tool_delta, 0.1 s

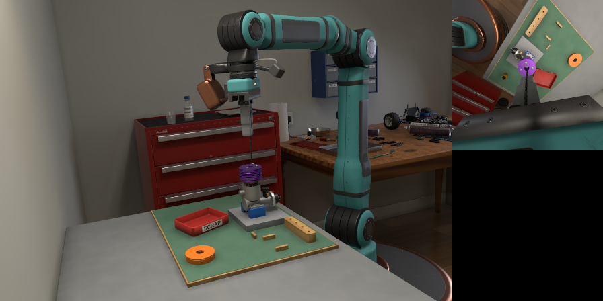R 40 139 885, 0 100 0, -32 0 -95, 2. Camera 372, -2 20 98, 100 8 0

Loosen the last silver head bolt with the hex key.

R500504500500500573498
